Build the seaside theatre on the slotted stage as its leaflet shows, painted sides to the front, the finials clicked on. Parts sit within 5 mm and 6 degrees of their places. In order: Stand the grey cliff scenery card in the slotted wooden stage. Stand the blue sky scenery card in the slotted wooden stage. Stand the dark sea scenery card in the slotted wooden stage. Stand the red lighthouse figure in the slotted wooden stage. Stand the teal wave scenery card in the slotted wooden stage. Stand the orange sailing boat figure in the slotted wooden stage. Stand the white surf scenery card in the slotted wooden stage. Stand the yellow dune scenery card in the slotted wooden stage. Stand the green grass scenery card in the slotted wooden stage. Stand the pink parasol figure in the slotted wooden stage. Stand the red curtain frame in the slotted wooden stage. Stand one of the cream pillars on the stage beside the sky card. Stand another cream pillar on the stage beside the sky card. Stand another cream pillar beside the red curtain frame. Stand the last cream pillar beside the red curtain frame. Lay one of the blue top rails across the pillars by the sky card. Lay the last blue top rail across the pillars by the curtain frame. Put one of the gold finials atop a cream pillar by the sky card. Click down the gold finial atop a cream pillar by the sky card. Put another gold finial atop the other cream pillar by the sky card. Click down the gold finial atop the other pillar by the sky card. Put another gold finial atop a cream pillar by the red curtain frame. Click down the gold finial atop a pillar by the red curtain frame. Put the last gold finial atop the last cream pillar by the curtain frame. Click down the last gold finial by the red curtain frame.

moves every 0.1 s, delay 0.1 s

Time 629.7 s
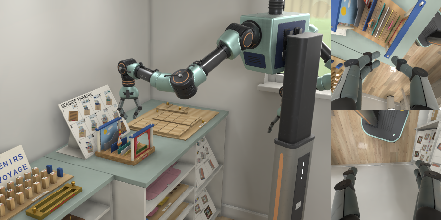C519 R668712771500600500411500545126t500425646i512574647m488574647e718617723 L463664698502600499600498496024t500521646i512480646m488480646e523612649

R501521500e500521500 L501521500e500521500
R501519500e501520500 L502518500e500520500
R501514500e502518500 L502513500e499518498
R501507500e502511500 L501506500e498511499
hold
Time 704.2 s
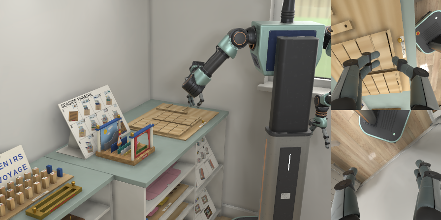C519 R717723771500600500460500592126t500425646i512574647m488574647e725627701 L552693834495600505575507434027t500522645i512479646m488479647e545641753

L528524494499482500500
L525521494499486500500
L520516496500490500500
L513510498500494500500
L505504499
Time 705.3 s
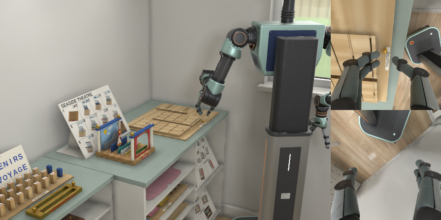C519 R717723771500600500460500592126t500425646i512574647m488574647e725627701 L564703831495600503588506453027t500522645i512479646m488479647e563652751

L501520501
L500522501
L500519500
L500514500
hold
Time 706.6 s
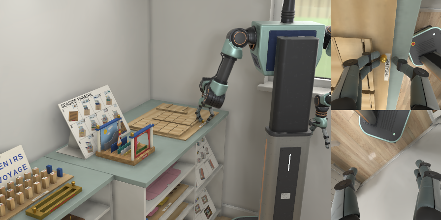C519 R717723771500600500460500592126t500425646i512574647m488574647e725627701 L564714832495600503588506453025t500521645i512479646m488480647e568654751

Lt500495500m500506500
Lt500495500i500505500m500506500
Lt500495500i500505500m500506500
Lt500495500i500505500m500506500
Lt500495500i500505500m500506500
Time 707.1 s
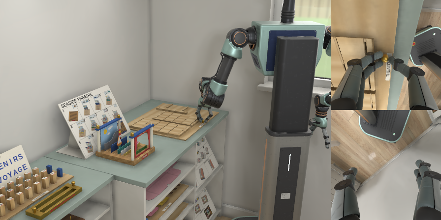C519 R717723771500600500460500592126t500425646i512574647m488574647e725627701 L563714832495600503588506453009t500514646i512487647m488488647e567654751

Lt500499500i500505500m500501500
Lt500497498i500502499m500503498
Lt500494497i500504498m500505497
Lt500492496m500506497
Lt500494497m500504498
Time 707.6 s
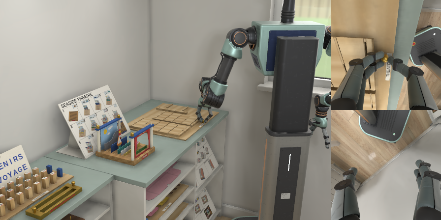C519 R717723771500600500460500592126t500425646i512574647m488574647e725627701 L563714832495600503588506453006t500512645i512488647m488490646e567654751

L500495499t500494498m500504499
L500490499i500504498
L500487500m500505498
L500484500
L496478502500504500500
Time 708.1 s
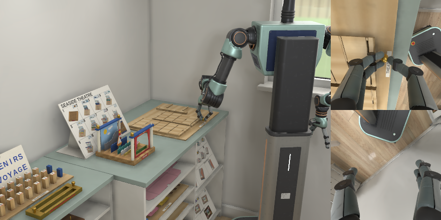C519 R717723771500600500460500592126t500425646i512574647m488574647e725627701 L563709832495600503588506453006t500512645i512488646m488490647e565653751

L491472504500510500500
L484468506500514501500
L480467507500516500500
L479466508500516500500
L481468507500515500500t500493497
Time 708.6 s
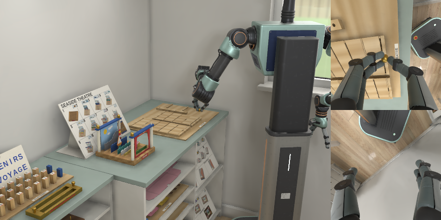C519 R717723771500600500460500592126t500425646i512574647m488574647e725627702 L555694835495600504575507434006t500512645i512488646m488490646e550645754

L485475505500511500500i500505498
L490483503499506500500m500505498
L496490502500503500500m500506498
L499496501500501500500
hold
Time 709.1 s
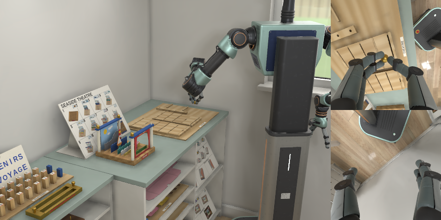C519 R717723771500600500460500592126t500425646i512574647m488574647e725627701 L550686837495600505567506426006t500512645i512488646m488490646e541639757

hold
hold
B499501506
B498503517
B496505531
B495506543
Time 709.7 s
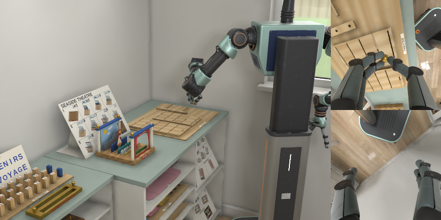C519 R715723773500600500456500590126t500425646i512574647m488574647e726627704 L546686832495600504570506429006t500512645i512488646m488490647e540639751

B493508555
B492509563
B491510572
B491511577
B490511579
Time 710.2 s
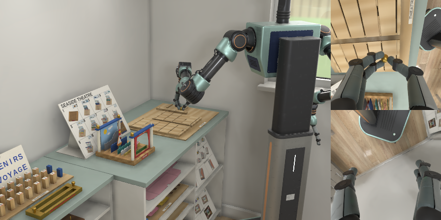C519 R702723781500600500437500577126t500425646i512574647m488574647e729627717 L524686799495600503585506447006t500512645i512488646m488490647e537639719

B490511581
B490511580
B491511574
B491510568
B492508561
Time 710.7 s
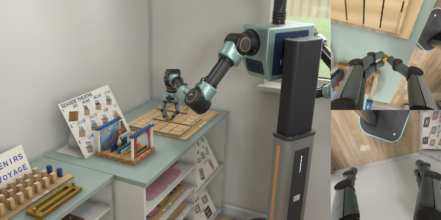C519 R685723787500600500418500557126t500425646i512574647m488574647e729627733 L508686755494600502596506473006t500512645i512488646m488490647e543639682

B494507551
B495506539
B497504527
B498502512
hold
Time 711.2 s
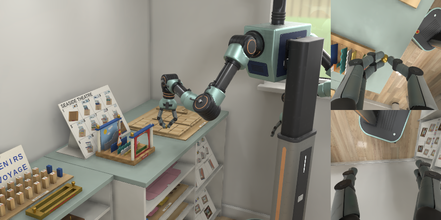C519 R677722788500600500411500546126t500425646i512574647m488574647e727627740 L506686734494600501599506485006t500512645i512488646m488490647e550639666

hold
hold
hold
hold
L496492498500503500500
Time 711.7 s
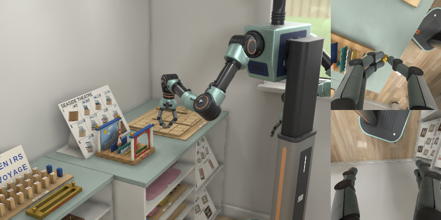C519 R677723788500600500411500546126t500425646i512574647m488574647e727627740 L506686734494600501599506485006t500512645i512488646m488490647e550639666

L490483497500506500500
L483475495500510501500
L478471494500514500500
L474472493500516500500
L471476493500517499500
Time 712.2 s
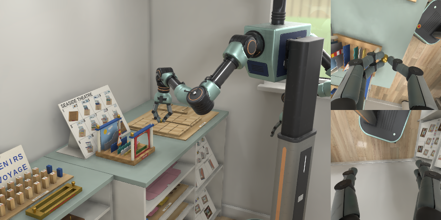C519 R677723788500600500411500546126t500425646i512574647m488574647e727627740 L496674732494600502594507466006t500512645i512488646m488490647e539627662

L473482494500514499500
L476485496500510500500
L487491498500505500500
L495495499
hold
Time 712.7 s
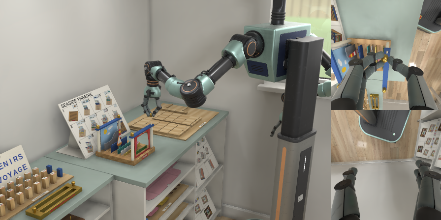C519 R677723788500600500411500546126t500425646i512574647m488574647e727627740 L486668730495600503587506452006t500512645i512488646m488490647e534622663

L501499500
hold
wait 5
L502501500499500501500
L503502499
L504502499499500501500
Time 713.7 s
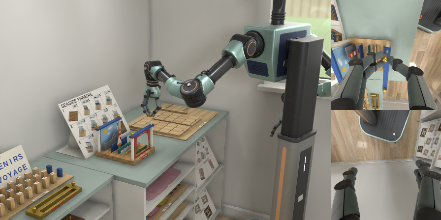C519 R677723788500600500411500546126t500425646i512574647m488574647e727627740 L487669730494600502587506452006t500512645i512488646m488490647e534623663

L503502499499500501500
L502504500
L501505500
L500504500
L501505500
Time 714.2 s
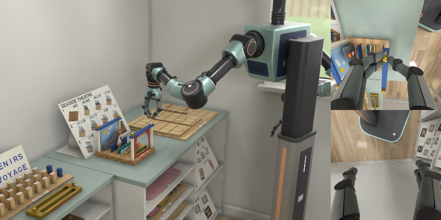C519 R677723788500600500411500546126t500425646i512574647m488574647e727627740 L487671729494600501587506452006t500512645i512488646m488490647e535624664

L501505500
L501505500
L501505501
L501505501
L501505500
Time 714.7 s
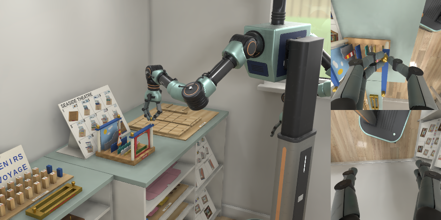C519 R677723788500600500411500546126t500425646i512574647m488574647e727627740 L487674729494600501587506452006t500512645i512488646m488490647e537626664

L501505500
L501505500
L501504500
L501504500
L501505500
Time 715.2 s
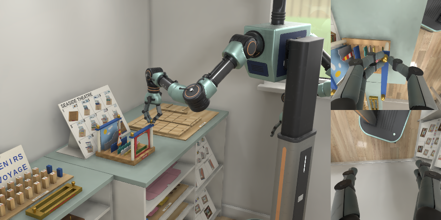C519 R677723788500600500411500546126t500425646i512574647m488574647e727627740 L487677729494600501587506452006t500512645i512488646m488490647e538628665

L501505500
hold
hold
L501499500i500506498
hold
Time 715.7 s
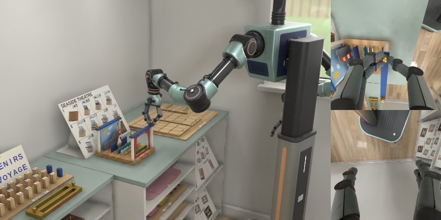C519 R677723788500600500411500546126t500425646i512574647m488574647e727627740 L487678729493600501587506452006t500512645i512489646m488490646e538629665

hold
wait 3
Lt500496499i500504499m500504499
L501498501t500499500i500501500m500501500
L501496500t500501500i500499500m500499500
L501495500t500502500i500497500m500497500
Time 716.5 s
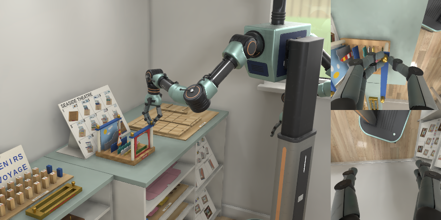C519 R677723788500600500411500546126t500425646i512574647m488574647e727627740 L488678729494600501587506452007t500513645i512488646m488489647e538628665

L501493500
L501493500
L501495500
Lt500501500m500498500
hold
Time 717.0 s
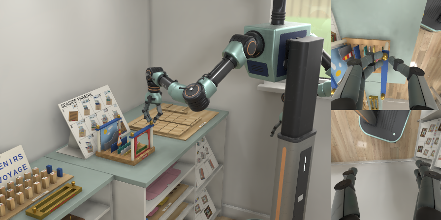C519 R677723788500600500411500546126t500425646i512574647m488574647e727627740 L488676729494600501587506452012t500515645i512485646m488486647e537627664

Lt500501500
Lt500496500i500504500m500505500
hold
L501498500i500504500
Lt500493497i500505498m500506497
L501499500t500499500i500502500m500501500
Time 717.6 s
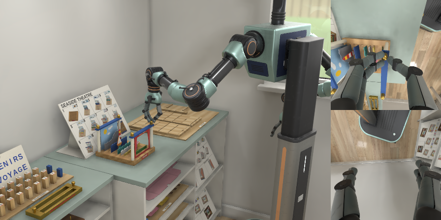C519 R677723788500600500411500546126t500425646i512574647m488574647e727627740 L488676729494600501587506452003t500510645i512490646m488491646e537627664

L501502500
L501504500m500498501
L501504500
L500504500t500501500
L500503500
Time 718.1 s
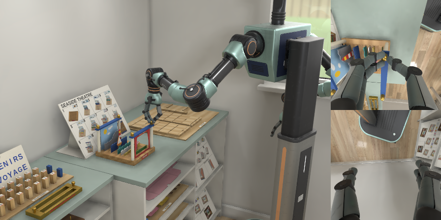C519 R677723788500600500411500546126t500425646i512574647m488574647e727627740 L488677729494600501587506452003t500511645i512490646m488491646e538628665

hold
Li500500501m500499501
hold
Lt500501500i500499500m500503500
Lm500504500
Lm500505500
Lt500494498i500504499m500502499
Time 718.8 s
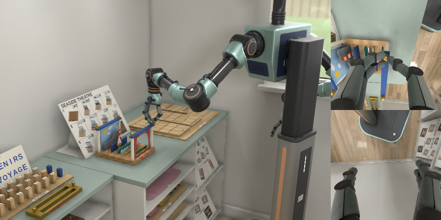C519 R677723788500600500411500546126t500425646i512574647m488574647e727627740 L488677729493600501587506452004t500513645i512490646m488493647e538628665

hold
L501504500
L501508500m500502499
L501510499
L500512499m500503499
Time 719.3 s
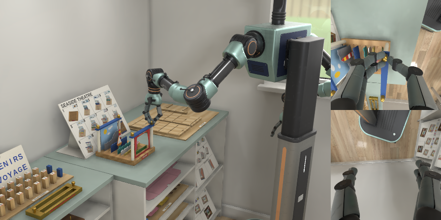C519 R677723788500600500411500546126t500425646i512574647m488574647e727627740 L488678729493600501587507452003t500511645i512490646m488492646e538628665

hold
hold
L499505499t500494497i500505498m500504499
L500500499t500492497i500506498
L500499499
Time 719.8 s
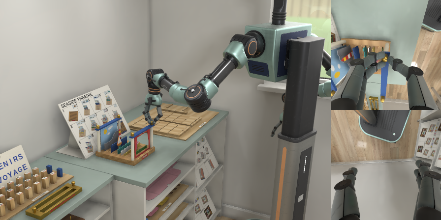C519 R677723788500600500411500546126t500425646i512574647m488574647e727627740 L488678729493600501587507452003t500512645i512491646m488493645e538628665

Lt500491497i500507498m500506499
hold
hold
L501499500t500493497i500505498m500504498
L500497500t500498499i500502499m500501499
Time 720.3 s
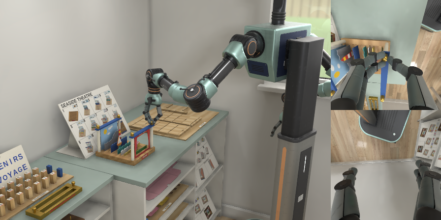C519 R677723788500600500411500546126t500425646i512574647m488574647e727627740 L488677729494600501587506452003t500511645i512491646m488493646e538628665

L500495500t500501500i500499500m500499500
L500492500t500502500i500497500m500497500
L501486500t500504500i500496500m500496500
L501479500t500508500i500492500m500490500
L501470500t500516500i500485500m500483500
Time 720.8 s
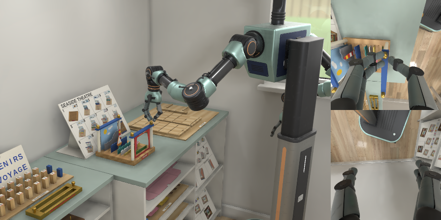C519 R677723788500600500411500546126t500425646i512574647m488574647e727627740 L487672729493600501587506452011t500515645i512487646m488489646e536624663

L501464501t500522500i500478500m500476501
L501461501t500519500i500480500m500479501
L501462500
L501469500m500493500
L501479500i500497500
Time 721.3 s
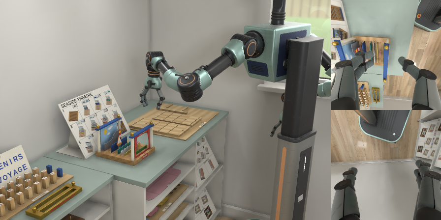C519 R677723788500600500411500546126t500425646i512574647m488574647e727627740 L487654729493600501587506452058t500538645i512464646m488464647e529613661

L501488500
hold
hold
hold
hold
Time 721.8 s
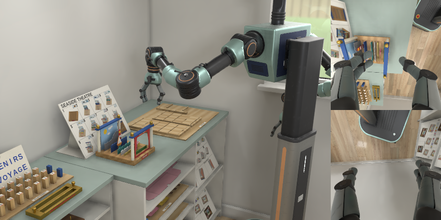C519 R677723788500600500411500546126t500425646i512574647m488574647e727627740 L487651729494600501587506452059t500539645i512463646m488462647e529612661

hold
hold
hold
hold
hold
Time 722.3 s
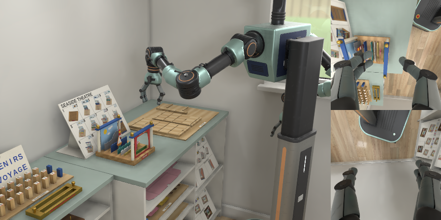C519 R677723788500600500411500546126t500425646i512574647m488574647e727627740 L487651729494600501587506452059t500539645i512463646m488462647e529612661

done
